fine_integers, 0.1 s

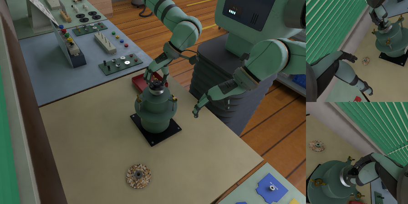R 464 0 242, 0 0 -100, 95 -31 0, 26, tips 20 20 104, 19 58 105, 4 58 105. L 417 219 277, 0 0 -100, -94 34 0, 81, tips 13 10 103, 20 -89 104, 5 -89 105. Base. Camera 761 422 686, -38 -57 -73, -84 54 2
46374,46,24248,25428,18441,-28,2557,2006,1970,10417,1927,5807,10515,350,5766,10469,41714,21896,27718,18010,-25727,-7,8060,1268,1034,10330,1989,-8892,10431,540,-8949,10525,0,0,0

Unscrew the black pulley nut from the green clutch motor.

46338,124,24259,26078,17529,-62,3347,1439,1593,10419,1973,6296,10512,400,6120,10552,41718,21965,27675,18010,-25727,-13,8060,1266,1032,10331,1996,-8898,10429,547,-8951,10525,-10,20,4
